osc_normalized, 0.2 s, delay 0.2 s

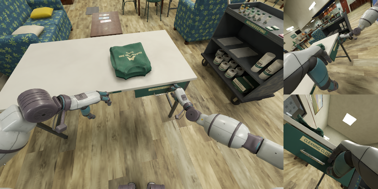R 714 -237 716, 73 23 -65, 62 18 76, 15, tips 21 40 153, 30 76 154, 6 75 155. L 459 211 910, 10 -10 -99, -73 67 -15, 78, tips 21 -9 153, 30 -107 154, 6 -107 154. Base. Head 0 55. Camera 191 0 1424, 57 0 -82, 0 -100 0

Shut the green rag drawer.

[0.009, 0.004, 0.006, 0.000, 0.000, 0.000, 0.69, 0.000, 0.000, 0.000, 0.000, 0.000, 0.000, 0.000, 0.000, 0.000, 0.000, 0.000, 0.000, 0.000, 0.000, 0.000, -0.30, 0.000, 0.000, 0.000, 0.000, 0.000, 0.000, 0.000, 0.000, 0.000, 0.000, 0.000, 0.000, 0.000, 0.000]
